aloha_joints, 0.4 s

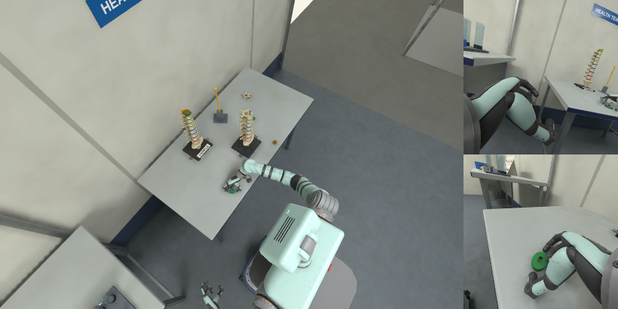R joints 31 33 -14 81 102 -79 6, 504 -169 700, -34 47 -82, 81 59 0, 31, tips 13 9 91, 13 69 92, 5 36 63. L joints -32 11 17 122 120 -55 -8, 296 269 764, 37 -85 -39, -93 -31 -20, 34, tips 13 -7 93, 13 -72 93, 5 -37 62. Torso joints 179. Base. Camera 200 171 2056, 30 -35 -89, -81 -59 -4
[-0.554, 0.199, 0.305, 2.125, 2.093, -0.952, -0.140, 0.43, 0.013, -0.007, 0.093, 0.013, -0.072, 0.093, 0.005, -0.037, 0.062, 0.535, 0.569, -0.249, 1.420, 1.774, -1.386, 0.109, 0.38, 0.013, 0.009, 0.091, 0.013, 0.069, 0.092, 0.005, 0.036, 0.063, 0.179, 0.000, 0.000, 0.000]

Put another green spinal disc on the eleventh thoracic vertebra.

[-0.553, 0.199, 0.304, 2.125, 2.091, -0.951, -0.139, 0.43, 0.014, -0.007, 0.093, 0.013, -0.072, 0.093, 0.005, -0.036, 0.062, 0.536, 0.562, -0.252, 1.409, 1.767, -1.380, 0.100, 0.25, 0.013, 0.017, 0.090, 0.014, 0.062, 0.091, 0.005, 0.036, 0.063, 0.179, 0.000, 0.000, 0.000]
